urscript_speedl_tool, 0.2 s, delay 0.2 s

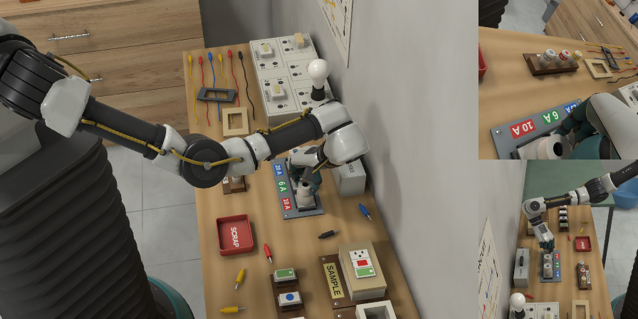R 85 1030 945, 1 100 1, -69 0 72, 15, tips 15 26 124, 16 68 125, 6 45 63, -10 43 56, -22 42 51. Base. Camera 1093, -5 70 71, 100 7 0

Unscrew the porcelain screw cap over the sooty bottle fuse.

speedl(in_tool([0.003, -0.001, 0.001, 0.01, -0.01, 0.34]), a=5)
rq_move(206)
set_thumb([-0.004, -0.086, 0.020])
set_index([-0.008, 0.082, 0.020])
set_middle([0.000, 0.000, 0.000])
set_ring([0.000, 0.000, 0.000])
set_little([0.000, 0.000, 0.000])
set_base([0.000, 0.000, 0.00])
